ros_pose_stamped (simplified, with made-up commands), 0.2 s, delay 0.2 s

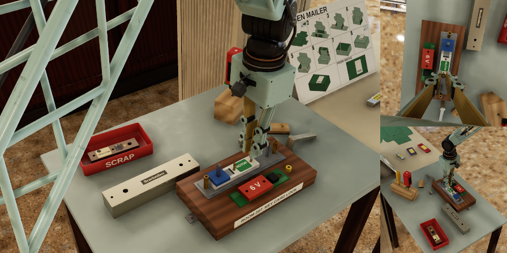R 769 383 114, 0 0 -100, -3 100 0, 14. Base. Camera 241 -161 778, 42 66 -63, 84 -54 0
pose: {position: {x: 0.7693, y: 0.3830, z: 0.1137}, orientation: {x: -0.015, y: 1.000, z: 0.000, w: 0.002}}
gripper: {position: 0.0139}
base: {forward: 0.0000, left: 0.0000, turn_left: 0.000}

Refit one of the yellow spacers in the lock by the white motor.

pose: {position: {x: 0.7696, y: 0.3827, z: 0.0878}, orientation: {x: -0.015, y: 1.000, z: 0.001, w: 0.001}}
gripper: {position: 0.0104}
base: {forward: 0.0000, left: -0.0001, turn_left: 0.000}
